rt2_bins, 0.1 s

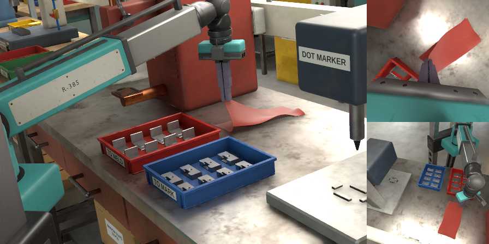R 625 -436 89, 0 0 -100, -15 -99 0, 2. Camera -920 -771 601, 90 28 -34, 25 -96 -12

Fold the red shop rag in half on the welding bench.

0 128 128 128 128 128 128 247
